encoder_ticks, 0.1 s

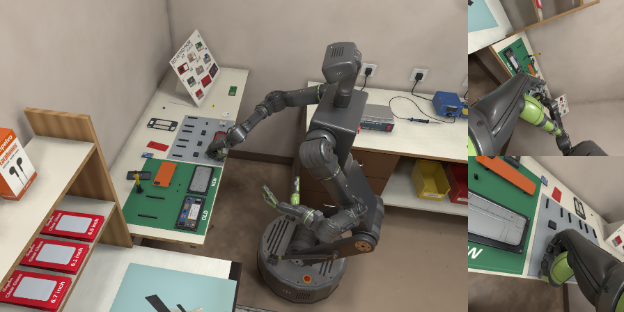R joints 65 -1 -87 79 28 -82 83, 506 104 -5, 1 0 -100, 100 -1 1, 9, tips 17 30 106, 18 64 107, 7 44 74, -10 40 66, -22 39 59. L joints -37 -8 97 135 137 -88 57, 118 348 266, 57 -77 28, -81 -49 32, 96, tips 15 12 123, 21 -106 124, 4 -106 125, -13 -107 122, -28 -104 102. Torso joints 415. Base. Camera -53 1158 1193, 29 -65 -70, -91 -42 2
2790,2040,1053,2943,2369,1115,2996,9,17,30,106,18,64,107,7,44,74,-10,40,66,-22,39,59,1629,1958,3155,3579,3606,1041,2697,96,15,12,123,21,-106,124,4,-106,125,-13,-107,122,-28,-104,102,415,0,0,2048

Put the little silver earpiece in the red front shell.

2790,2039,1052,2942,2369,1115,2996,4,17,35,106,18,60,108,7,44,74,-10,40,66,-21,39,59,1629,1958,3155,3579,3606,1041,2697,96,15,12,123,21,-106,124,4,-106,125,-13,-107,122,-28,-104,102,415,0,0,2048
